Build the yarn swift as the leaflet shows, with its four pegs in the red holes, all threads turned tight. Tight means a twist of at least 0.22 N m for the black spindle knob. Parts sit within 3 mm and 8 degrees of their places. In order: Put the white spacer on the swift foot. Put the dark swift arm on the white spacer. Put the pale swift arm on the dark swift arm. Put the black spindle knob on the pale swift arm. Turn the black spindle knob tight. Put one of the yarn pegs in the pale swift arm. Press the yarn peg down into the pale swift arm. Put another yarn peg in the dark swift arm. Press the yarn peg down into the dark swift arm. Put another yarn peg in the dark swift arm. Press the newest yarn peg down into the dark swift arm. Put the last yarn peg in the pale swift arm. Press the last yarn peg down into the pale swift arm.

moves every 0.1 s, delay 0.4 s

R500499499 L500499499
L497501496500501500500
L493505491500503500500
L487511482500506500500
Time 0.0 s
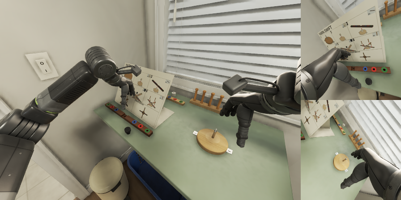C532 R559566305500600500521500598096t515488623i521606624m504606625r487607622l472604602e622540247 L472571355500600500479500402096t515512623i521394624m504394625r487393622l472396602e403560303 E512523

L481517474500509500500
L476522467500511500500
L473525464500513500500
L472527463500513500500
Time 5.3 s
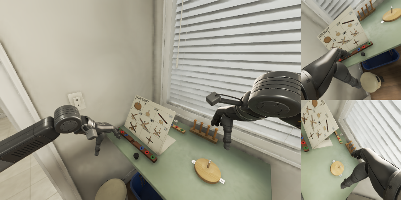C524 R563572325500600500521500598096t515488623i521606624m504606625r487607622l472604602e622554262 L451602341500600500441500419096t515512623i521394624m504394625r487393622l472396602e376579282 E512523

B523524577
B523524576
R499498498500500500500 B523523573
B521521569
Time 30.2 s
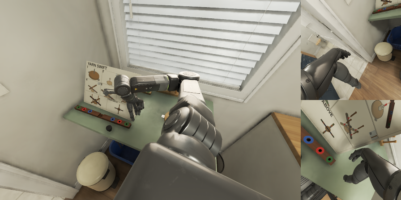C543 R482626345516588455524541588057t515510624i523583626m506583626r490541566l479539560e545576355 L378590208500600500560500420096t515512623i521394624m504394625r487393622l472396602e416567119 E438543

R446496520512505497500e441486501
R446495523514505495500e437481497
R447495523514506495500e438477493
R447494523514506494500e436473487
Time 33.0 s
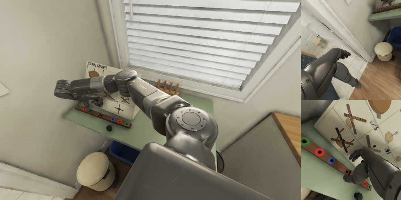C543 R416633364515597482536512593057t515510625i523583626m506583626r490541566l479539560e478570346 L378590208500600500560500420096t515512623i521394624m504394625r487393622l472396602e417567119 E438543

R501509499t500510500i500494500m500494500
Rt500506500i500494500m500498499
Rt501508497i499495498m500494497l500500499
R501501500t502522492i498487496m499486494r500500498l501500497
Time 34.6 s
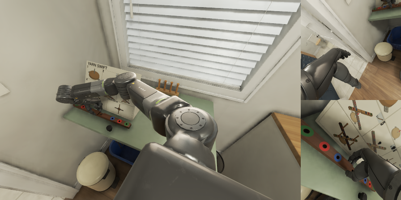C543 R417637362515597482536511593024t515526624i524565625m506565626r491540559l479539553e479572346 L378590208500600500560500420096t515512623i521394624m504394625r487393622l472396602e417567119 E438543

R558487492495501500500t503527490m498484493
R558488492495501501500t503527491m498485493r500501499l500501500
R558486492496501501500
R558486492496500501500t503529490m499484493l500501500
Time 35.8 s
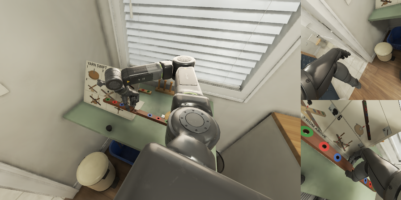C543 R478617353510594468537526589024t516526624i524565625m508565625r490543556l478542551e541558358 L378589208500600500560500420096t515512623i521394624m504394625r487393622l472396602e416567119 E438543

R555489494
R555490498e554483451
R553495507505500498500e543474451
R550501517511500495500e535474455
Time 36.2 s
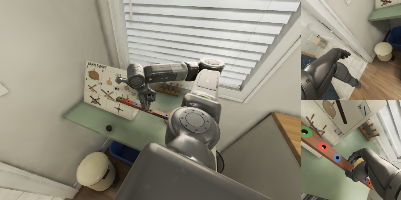C543 R497613350508593464537530588024t516526624i525565625m508565625r490543556l478542551e565557348 L378589208500600500560500420096t515512623i521394624m504394625r487393622l472396602e416567119 E438543

R541510523514499494500
R532519523514499494500
R520522518510499496500
R509520509
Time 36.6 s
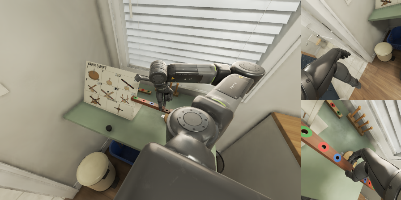C543 R522609348508593463538531587024t516526624i525565625m508565625r490543556l478542551e586551330 L378589208500600500560500420096t515512623i521394624m504394625r487393622l472396602e416567119 E438543

R501513503
R498507501
hold
R499500500
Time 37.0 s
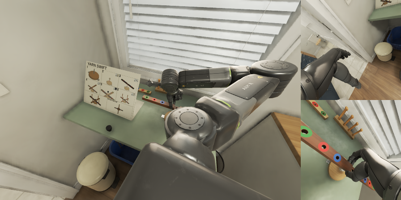C543 R535614357514597479538514591024t516526624i525565625m508565625r490543556l478542551e592546320 L378590208500600500560500420096t515512623i521394624m504394625r487393622l472396602e416568120 E438543

hold
hold
Rt504531489i497485495m497483493
hold
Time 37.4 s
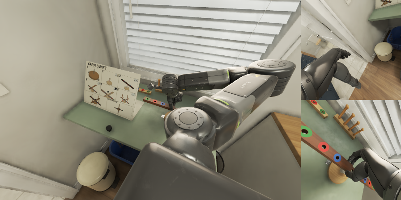C543 R536619358515597481538512592024t516526624i525565625m508565625r490543556l478542551e591545321 L378590208500600500560500420096t515512623i521394624m504394625r487393622l472396602e416567119 E438543

hold
R497499500
R496499500t503530489m500485493
hold
hold
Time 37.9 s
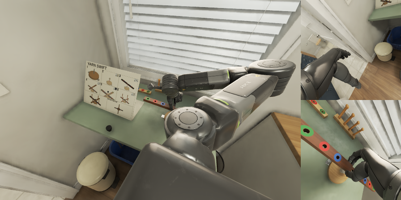C543 R537619358515597481538512592024t516526624i524565625m506565626r490543556l478542551e591545321 L378590208500600500560500420096t515512623i521394624m504394625r487393622l472396602e416567119 E438543

hold
R500505500501497496500
R500510500501494493500
R499511500501495494500
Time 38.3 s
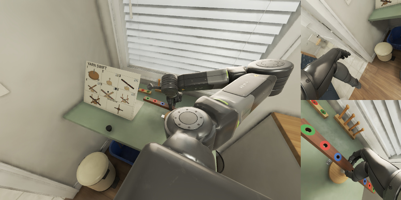C543 R536619358515597481538512592024t516526624i524565625m506564626r490543556l478542551e591545322 L378590208500600500560500420096t515512623i521394624m504394625r487393622l472396602e416567119 E438543

R499508500e497503505
R499505500
R499503500
hold
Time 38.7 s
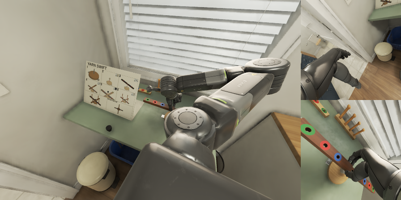C543 R536621358520596482535510593024t517526624i524565625m506564626r490543556l478542551e589545324 L378590208500600500560500420096t515512623i521394624m504394625r487393622l472396602e416567119 E438543

R499501500
hold
hold
Rt502530489
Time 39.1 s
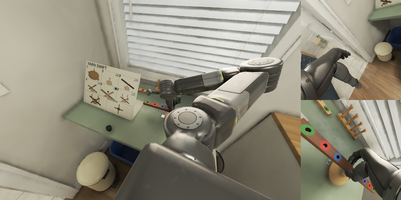C543 R536624358522596483534508594024t517526624i524565625m506564626r490543556l478542551e589546325 L378589208500600500560500420096t515512623i521394624m504394625r487393622l472396602e416567119 E438543

hold
hold
hold
R499500500499499499500
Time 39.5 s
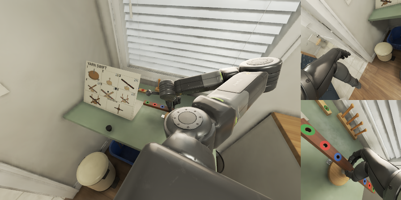C543 R536625358522596483534508594024t516526624i524565625m506564626r490543556l478542551e588546326 L378589208500600500560500420096t515512623i521394624m504394625r487393622l472396602e416567119 E438543

hold
R499501500
hold
R499501500
R499501500t501530489
R499502500
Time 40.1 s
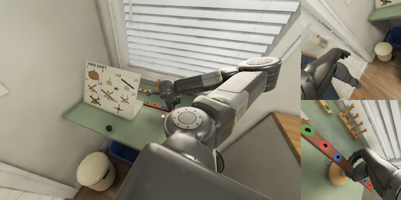C543 R536625358523596483533509594024t516526624i524565625m506565626r490543556l478542551e588546326 L378589208500600500560500420096t515512623i521394624m504394625r487393622l472396602e416567119 E438543

R500504500
R499505500
R499505500
R499506500
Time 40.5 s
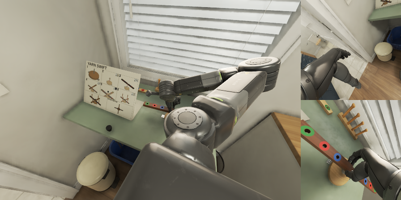C543 R536625358523596483533509594024t516526624i524565625m506564626r490543556l478542551e588546326 L378589208500600500560500420096t515512623i521394624m504394625r487393622l472396602e416567119 E438543

R500506501
R500506500
R500504500
R499502500
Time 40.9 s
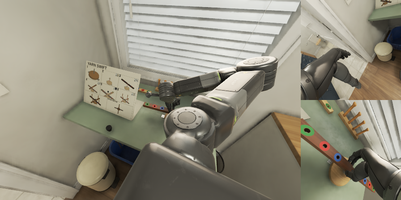C543 R536628358523596483533509594024t516526624i524565625m506565626r490543556l478542551e587546327 L378589208500600500560500420096t515512623i521394624m504394625r487393622l472396602e416567119 E438543

hold
hold
Rt500516496i499492498m500492497
Rt499500500i500499500m500499500
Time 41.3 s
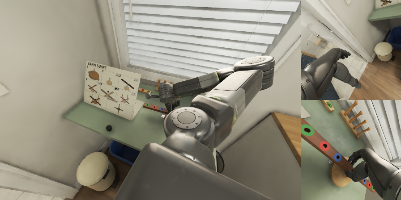C543 R537630358523596483533509594024t516526624i524565625m506565626r490543556l478542551e587546328 L378589208500600500560500420096t515512623i521394624m504394625r487393622l472396602e416567119 E438543

R500499500t500499500i500501500m500501500
R500497500t500499500i500502500m500502500
R499489500t500499500i500503500m500502500
R499478501t500498500i500503500m500502500e507500490
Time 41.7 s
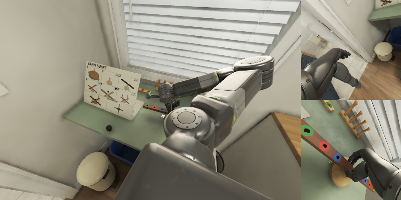C543 R536630358523596483533509594025t516525624i524565625m507565626r490543556l478542551e587546328 L378589208500600500560500420096t515512623i521394624m504394625r487393622l472396602e416567119 E438543

R497464501t500494500i500508500m500508500r500500503l501498502e511500486
R493454502501499501500t500492500i500510500m500511499r500499504l500499502e511500486
R484451506502495503500r500498507l501498505e504501493
R474454510503492505500l500499503e499505502
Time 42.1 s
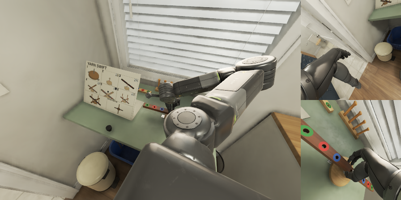C543 R537627358523596483533509594030t516523624i524568625m507567626r490543556l478542551e587546328 L378589208500600500560500420096t515512623i521394624m504394625r487393622l472396602e416567119 E438543

R467456513504490506500t500499500r500501503l501498504e494509510
R465458514504490506500r500500502
R464457515504489507500r500500502l501499502
R464457514503489507500l500500502
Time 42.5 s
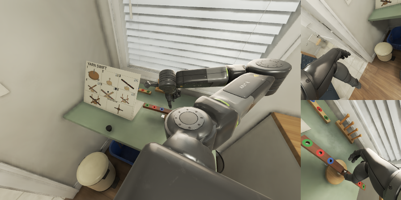C543 R533610360521597486529508595048t516515624i524578625m507578625r490541562l478540555e590546323 L378589208500600500560500420096t515512623i521394624m504394625r487393622l472396602e416567119 E438543

R465456514503489507500r500499501
R465457514503489507500r500499501e482502521
R466458514503489507500l500501501e481500520
R468462513502490507500e479501520
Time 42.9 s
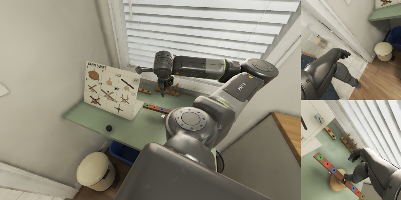C543 R519593365514599493515505599049t515515624i524578625m507579625r490541565l479538558e587549328 L378590208500600500560500420096t515512623i521394624m504394625r487393622l472396602e416568119 E438543

R473468511501492506500e481503518
R480476508501494504500e484503514
R489487505501496502500e490503508
R495495502
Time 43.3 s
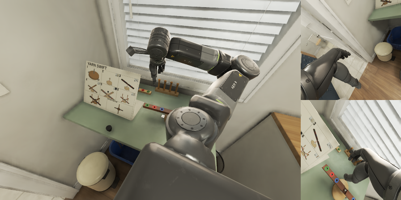C543 R506577371505600499500501600049t515515624i524579625m507579625r490540566l478539559e580550336 L378589208500600500560500420096t515512623i521394624m504394625r487393622l472396602e416567119 E438543

hold
hold
B503501496
B511503483
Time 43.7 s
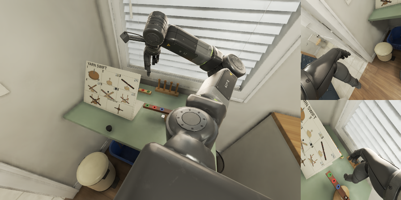C543 R499569374500600500492500600049t515515624i524579625m507579625r490540566l478539560e574551342 L378590208500600500560500420096t515512623i521394624m504394625r487393622l472396602e416567119 E438543

B522505465
B532507449
B539509439
B542509435
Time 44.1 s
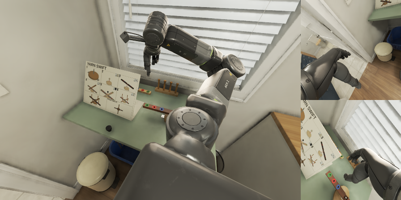C543 R499569374500600500492500600049t515515624i524579625m507579625r490540566l478539560e573551343 L378589208500600500560500420096t515512623i521394624m504394625r487393622l472396602e416567119 E438543

B540508439
B534507448
B523505463
B511503481
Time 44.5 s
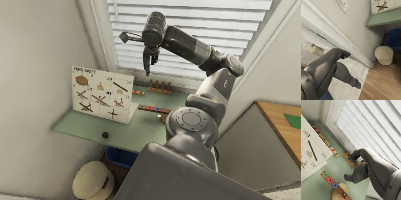C543 R498569374500600500492500600049t515515624i524579625m507579625r490540566l478539560e572551345 L377590208500600500560500420096t515512623i521394624m504394625r487393622l472396602e420568117 E437543

hold
hold
hold
hold
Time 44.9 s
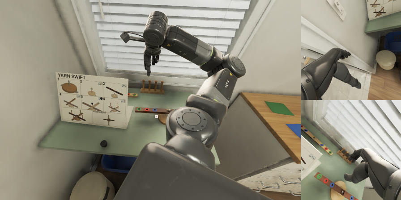C543 R500569373501600500492500600049t515515624i524579625m507579625r490540566l478539560e575551342 L378590208501600500560499420096t515512623i521394624m504394625r487393622l472396602e419567118 E438543

hold
hold
hold
hold
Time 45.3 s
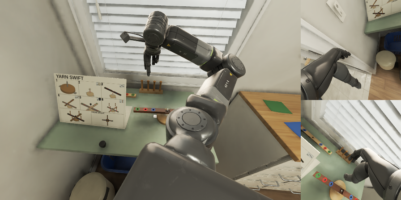C543 R499569374500600500492500600049t515515624i524579625m507579625r490540566l478539560e573551343 L378589208500600500560500420096t515512623i521394624m504394625r487393622l472396602e415567119 E437543

hold
R499502500 L499503500
R498508500e503498496 L498509500e499511501
R498516501e505500493 L498517500e498520502
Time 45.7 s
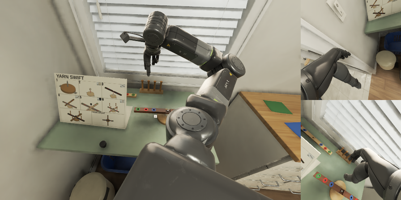C543 R499569374500600500492500600049t515515624i524579625m507579625r490540566l478539560e574551342 L378590208500600500560500420096t515512623i521394624m504394625r487393622l472396602e416567119 E438543

R498523500e505502491 L499524500e497525501
R498528500e506504489 L499528501500500499500e498525500
R499528500500500499500e505505489 L499529501e499525499
R499525501e503507491 L499525500e498524500
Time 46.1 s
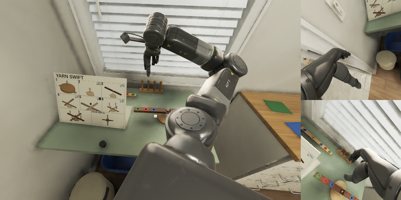C543 R499570374500600500492500600049t515515624i524579625m507579625r490540566l478539560e574550342 L378590208500600500560500420096t515512623i521394624m504394625r487393622l472396602e416568119 E438543

R499522501e501509492 L499523500e498522499
R498522500e501510491 L499522500e498522500
R499523500e501510490 L498524500e498522499
R499522500e501510490 L498523500e498520499
